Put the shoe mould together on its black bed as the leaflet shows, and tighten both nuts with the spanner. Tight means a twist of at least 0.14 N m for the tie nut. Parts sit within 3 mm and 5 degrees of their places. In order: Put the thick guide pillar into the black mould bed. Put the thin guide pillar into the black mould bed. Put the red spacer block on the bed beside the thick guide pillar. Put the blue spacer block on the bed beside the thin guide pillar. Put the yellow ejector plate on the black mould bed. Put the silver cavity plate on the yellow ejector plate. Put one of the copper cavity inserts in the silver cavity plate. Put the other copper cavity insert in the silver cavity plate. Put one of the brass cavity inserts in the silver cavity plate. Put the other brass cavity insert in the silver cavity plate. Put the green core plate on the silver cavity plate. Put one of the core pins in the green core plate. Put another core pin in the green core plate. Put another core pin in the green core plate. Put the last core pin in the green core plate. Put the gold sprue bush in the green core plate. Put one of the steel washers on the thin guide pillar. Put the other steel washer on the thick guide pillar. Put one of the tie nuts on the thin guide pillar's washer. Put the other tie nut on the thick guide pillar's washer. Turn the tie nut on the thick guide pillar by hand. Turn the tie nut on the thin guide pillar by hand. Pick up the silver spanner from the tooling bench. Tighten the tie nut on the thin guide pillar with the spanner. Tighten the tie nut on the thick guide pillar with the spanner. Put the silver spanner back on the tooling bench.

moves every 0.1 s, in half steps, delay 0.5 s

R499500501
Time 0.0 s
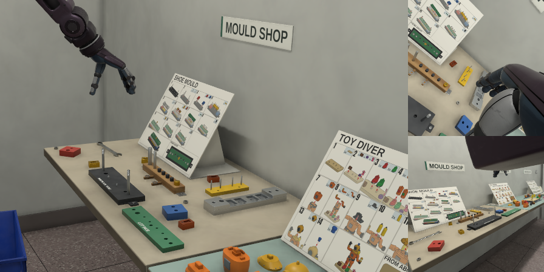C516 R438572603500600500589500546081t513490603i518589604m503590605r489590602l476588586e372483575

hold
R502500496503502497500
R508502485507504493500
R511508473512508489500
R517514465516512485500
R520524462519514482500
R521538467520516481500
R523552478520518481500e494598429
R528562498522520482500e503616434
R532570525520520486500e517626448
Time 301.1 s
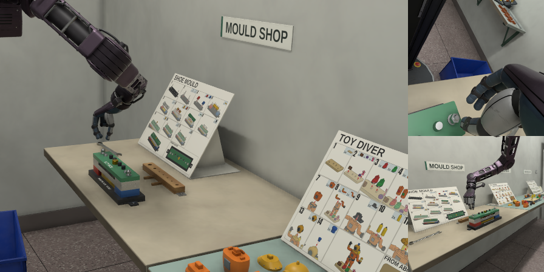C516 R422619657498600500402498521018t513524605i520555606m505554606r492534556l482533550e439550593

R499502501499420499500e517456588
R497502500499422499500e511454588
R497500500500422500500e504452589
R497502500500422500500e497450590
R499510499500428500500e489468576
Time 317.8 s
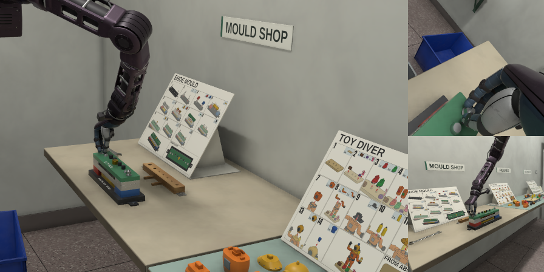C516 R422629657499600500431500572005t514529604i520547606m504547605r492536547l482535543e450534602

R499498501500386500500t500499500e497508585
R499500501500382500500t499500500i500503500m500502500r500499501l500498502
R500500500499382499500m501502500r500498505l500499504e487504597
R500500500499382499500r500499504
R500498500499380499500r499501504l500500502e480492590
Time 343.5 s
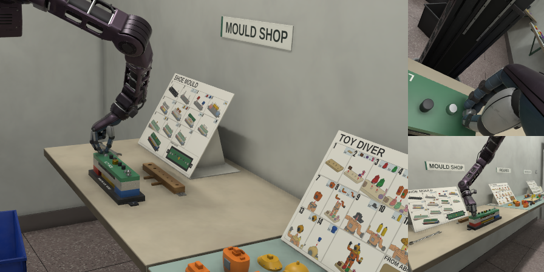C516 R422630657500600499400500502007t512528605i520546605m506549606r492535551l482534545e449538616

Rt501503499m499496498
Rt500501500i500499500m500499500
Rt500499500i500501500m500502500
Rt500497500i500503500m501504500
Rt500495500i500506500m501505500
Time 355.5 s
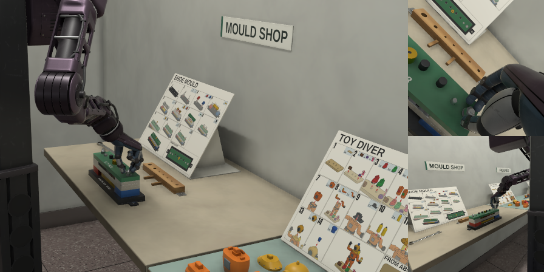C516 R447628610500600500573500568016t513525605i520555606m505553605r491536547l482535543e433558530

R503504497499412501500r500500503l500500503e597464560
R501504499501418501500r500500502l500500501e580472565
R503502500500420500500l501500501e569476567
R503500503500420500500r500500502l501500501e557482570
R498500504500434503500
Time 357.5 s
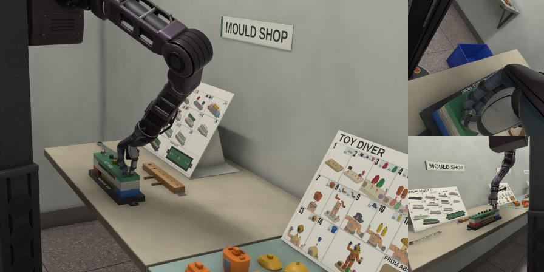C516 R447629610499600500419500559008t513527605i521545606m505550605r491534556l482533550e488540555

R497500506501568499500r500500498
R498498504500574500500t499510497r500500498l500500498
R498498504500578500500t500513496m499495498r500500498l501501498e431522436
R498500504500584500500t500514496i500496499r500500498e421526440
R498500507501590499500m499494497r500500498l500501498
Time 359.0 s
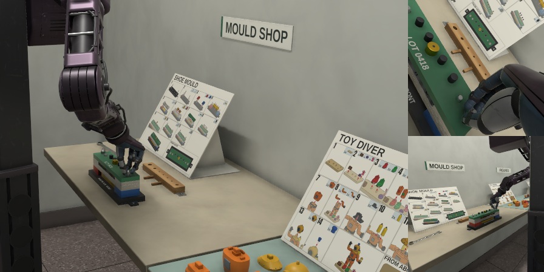C516 R447629611499600501576500565005t513530605i519545604m504550605r492534548l482534543e420561533

R499498501499492499500t499504499i499499500m500498499
R500498500500484500500t500499500i500501500m501501500r500499500
R501496501500468500500t500497500i500503500m501503500
R500494503500452500500t500495500i500504500m500504500e586478474
R498496504499424501500m500503500
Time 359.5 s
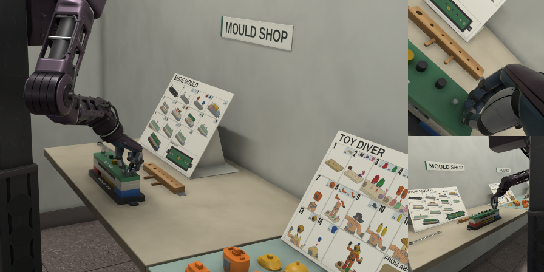C516 R448629611500600501586500551005t513530605i520545604m505550605r492536547l482535543e416562535

R497500506499400501500i500504500r500500501l500500501
R496500504500384500500t499499500i500503500r500501504l500498502
R497500500499380501500i500503500r500499505l500498505
R500502497499390501500r500499503l500499503e650444554
R504504496499406501500r500500502e610456556
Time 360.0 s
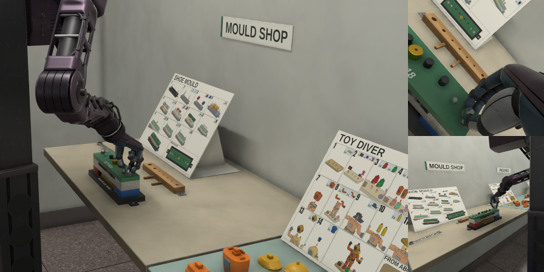C516 R448628610500600500569500572013t514526605i520549605m505553605r492535547l482535543e433558530

R501504499499414501500r500500502l500500501e586470559
R501502499500418500500e576474563
R501500499501420501500r500499503l501499503e563480564
R500500500500426503500
R497498503499450501500
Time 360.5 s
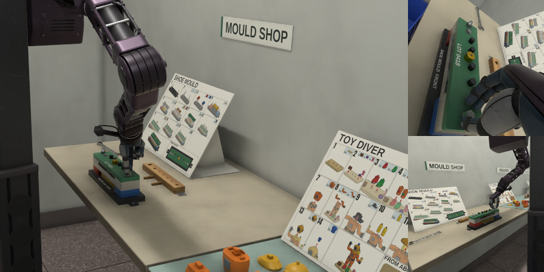C516 R447629611501600500479501598017t513525605i520553605m505554605r492534552l482533547e472545539

R497498503
hold
hold
hold
hold
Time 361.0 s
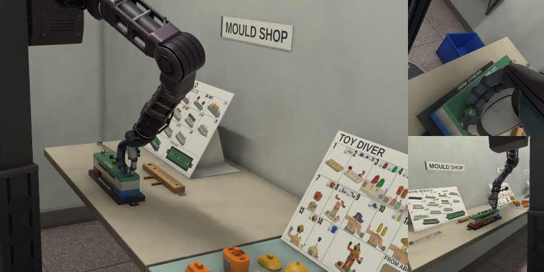C516 R448629610500600500422500562017t513524605i520553605m505554605r492534555l482532550e485541552

R500500503
R500500503
R500500503i500501500
hold
hold
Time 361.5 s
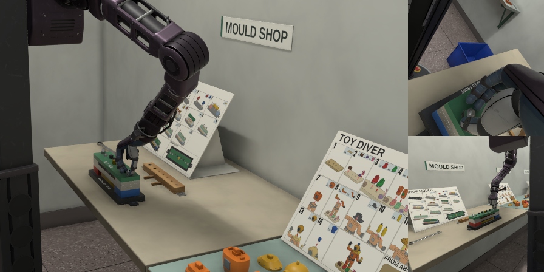C516 R447629610500600500419500559017t513524605i520553605m505554605r492534555l482532550e486541553

hold
Rt500506500i500496500m500495500
hold
Rt500506500i500496500m500495500
Rt500500499i500496500m500495500
Ri500496500m500499500
Ri500496500
Ri500495500
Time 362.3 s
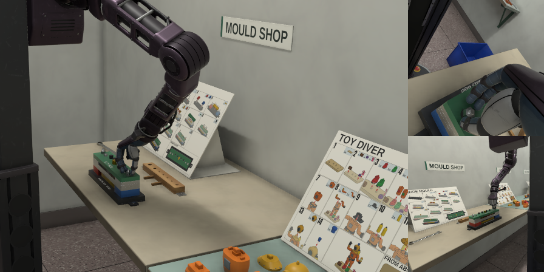C516 R448629610500600500419500559013t513526605i520553605m505552605r492534555l482532550e486542553

Ri499498500m500499499
Rt500506499i499499499m500496499
Rt501508498m500496498r500500498l500500498
R499500501500514500500t501509498i499498499
R499500501501540501500i499497499m499496498r500500497l501500498
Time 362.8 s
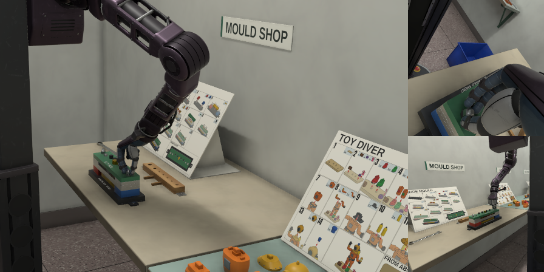C516 R448629610500600500419500559010t513526604i521547605m505549606r492534555l482532550e486542553

R497500503501562501500i499496499l501500498
R497500503500572500500r500500498
R497500503500574500500r500500498l500500498e431522436
R497500503500582500500t501510497m500496499r500500498l500500498e418526437
R496500504500592500500t502512496i499496498m500496498r500500498e401534442
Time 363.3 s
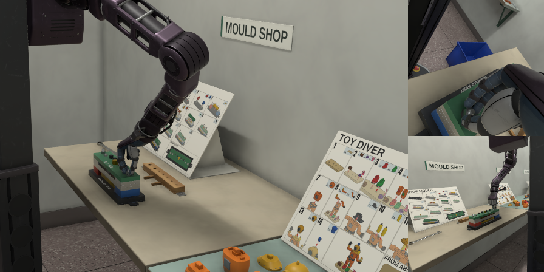C516 R448629610500600500424500565007t513528604i520547605m506548605r492534554l482532548e484541551

R497500506501604499500r500500498l500501498
R498500507501612499500r499501498e330556454
R498500504499618499500i500498499
R500500503499620499500
R500500503499612499500e306550539
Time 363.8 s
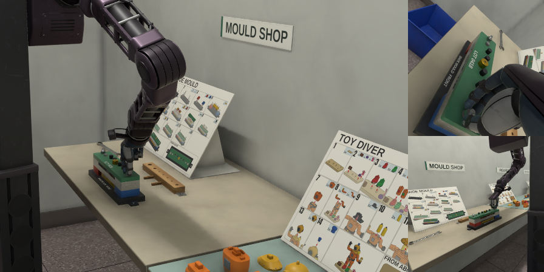C516 R448630610499600500481500598006t511527604i520546605m505547605r492533551l483532545e466547536

R500500503499570499500t504511497i499497499m500495498r500501499l500501499
R498500504499526499500
hold
Ri499495498r500501499l500501500
R498500504t502507498i499496499m500496499
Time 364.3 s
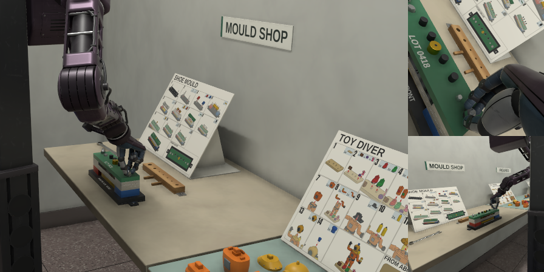C516 R448630610500600501573500569006t511528604i520546604m505548605r491534549l482534544e419561534

hold
hold
R498500507
Rt502509497m500495497
Rt502510497i499495498m500494497
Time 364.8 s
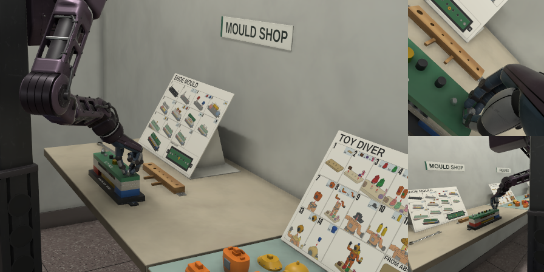C516 R448630610501600500585499552006t512529604i520546605m505548605r492536547l482535543e413563536

Rt502511497
hold
Rm500495498
R497498506501496501500t501505498i499498499m500498499
R497498506501488501500t500499500i500501500m500501500
R498496504500474500500t500497500i500503500m500502500
R498494504500458500500t500496500i500504500m500503499
R498496504500434500500i500504500m500502499
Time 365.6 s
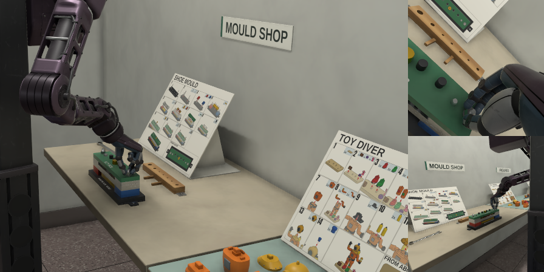C516 R448630610501600500585499552005t512528604i520545605m504547605r492536547l482535543e413563536

R498498504500406500500t500499500i500504500m500503500
R500500503499388501500t501500500i500504500r500498502l500500502
R501500501499380501500m501502500r500498505l500498504
R503502497499388501500i500503500r500499504l501497504e665440550
R504504496499404501500i500501501l501498504e621454556
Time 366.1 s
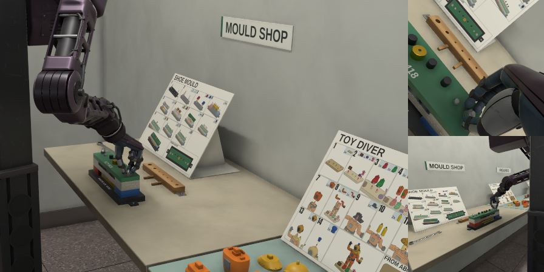C516 R447628611501600501565499576013t511525604i520549605m504551605r492536547l482535543e428559531

R501504499500414500500r500500502e594468559
R503504500500418500500e579476563
R503502500500418500500r500500502
R501500501500420500500e549488561
R500498503500446503500
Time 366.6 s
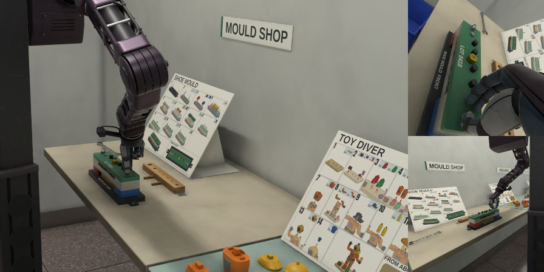C516 R447629611500600500474500597017t513524604i520554605m505554605r492534552l482533547e470546538

Rr500500501l500500501
Rr500500501
Rr500500501
hold
hold
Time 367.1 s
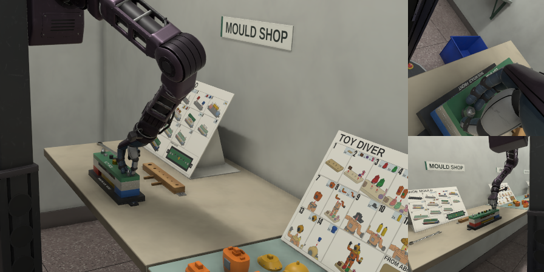C516 R448630610500600500420500560017t513524604i520553606m505554605r492534554l482533549e485542552

hold
R499500501
hold
Rm500501501
R500500500499500499500
hold
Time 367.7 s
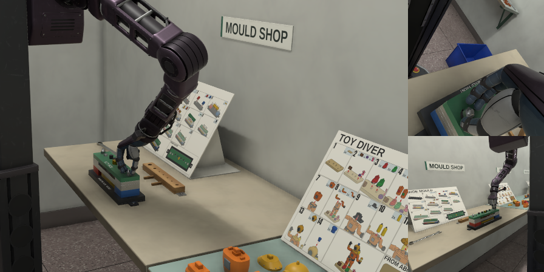C516 R448629611499600500419499559017t513524604i520553606m505554605r492534555l482533550e485542552

hold
Rt500504501i500494500m500495500r500500501
hold
Rt500504500i500493499m500494499
Rt500501500i500493500m500494500
Ri500498500m500495500
Rt500503499i499497499m500499500
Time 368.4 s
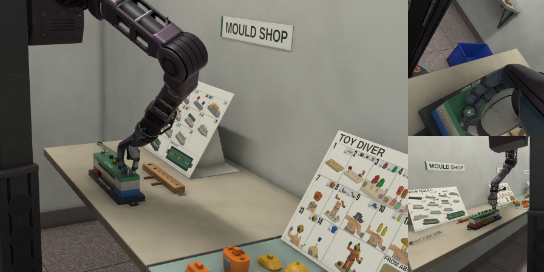C516 R448629610500600500419500559013t513526605i520551606m505552606r492534555l482533550e485542552

Rt501509497i498496497m500499498r500500499
R499502501t501513496i498495497m500497497r500500497l500500498
Rt502511497l501500498
hold
R497498503500512500500i499494498r500500498l501501498
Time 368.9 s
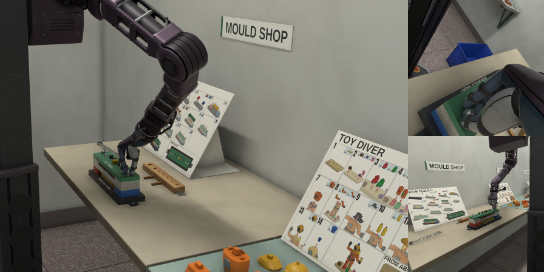C516 R448629610500600500419500559008t512526605i521547607m505547606r492534556l482533550e485542552

R499498501500536500500r500500498
R497500500500560500500
R496500501501572499500m499497499r500500498l500500498
R496500501500578500500t502511497r500500498e431522436
R494500503500584500500t502512497i498493498m499496499r500500498l500500498e418526437
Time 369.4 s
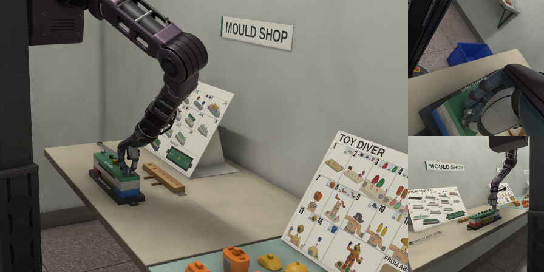C516 R448630610500600500423500564007t512528605i520547606m506547605r492534552l483533547e484542552

R496500504500594500500t503513496i498493497m500495498r500500498e400534440
R496498507501604499500r500501498l500501499
R498498507501612499500i499496498l500501499
R498500504500618500500m500496498e300560480
R500500503499620499500
